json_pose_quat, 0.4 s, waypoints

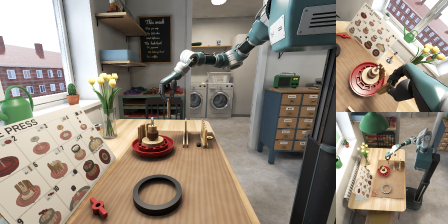R 501 -141 1006, 1 2 -100, 91 41 2, 4, tips 15 38 124, 24 57 125, 7 57 125, -10 41 56, -22 41 52. Base. Camera 254 612 1136, 31 -92 -24, -95 -31 -1
{"arm": {"position": [0.501, -0.141, 1.006], "rotation": [0.000, 0.544, 0.839, 0.011], "gripper": 0.004, "thumb": [0.015, 0.038, 0.124], "index": [0.024, 0.057, 0.125], "middle": [0.007, 0.057, 0.125], "ring": [-0.010, 0.041, 0.056], "little": [-0.022, 0.041, 0.052]}, "base": [0.000, 0.000, 0.000]}

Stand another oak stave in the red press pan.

{"arm": {"position": [0.555, -0.066, 1.038], "rotation": [0.005, 0.468, 0.883, 0.018], "gripper": 0.000, "thumb": [0.018, 0.064, 0.112], "index": [0.021, 0.045, 0.120], "middle": [0.005, 0.043, 0.118], "ring": [-0.010, 0.043, 0.056], "little": [-0.021, 0.042, 0.051]}}
